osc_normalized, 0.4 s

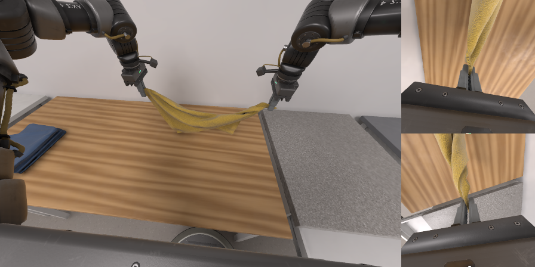R 600 -239 405, 10 0 -99, 99 -9 10, 6. L 651 315 404, 9 -1 -100, -99 6 -9, 3. Base. Head 5 48. Camera 129 7 737, 67 6 -74, 9 -100 0

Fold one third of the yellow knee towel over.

[-0.236, -0.059, -0.260, 0.006, 0.092, -0.045, 0.88, -0.135, -0.080, -0.265, 0.005, 0.063, -0.052, 1.00, 0.000, 0.000, 0.000, 0.000, 0.000]
